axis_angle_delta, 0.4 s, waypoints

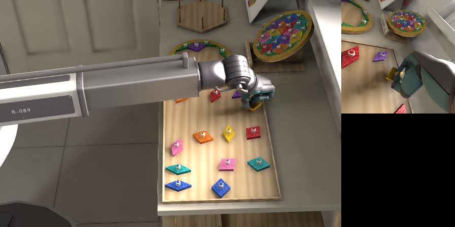R 789 370 31, 1 0 -100, 49 87 1, 0, tips 18 35 104, 19 58 104, 7 33 80, -8 30 73, -17 31 64. Camera 874 -870 1154, -19 70 -68, 97 22 -4

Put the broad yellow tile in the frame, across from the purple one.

position: -3.9 4.4 1.5; rotation: -0.03 -0.01 1.00 8.1; gripper: 0.1; thumb: -0.1 0.2 -0.2; index: 0.0 -0.3 -0.1; middle: 0.0 0.0 -0.3; ring: 0.0 -0.1 -0.4; little: 0.1 0.0 -0.1
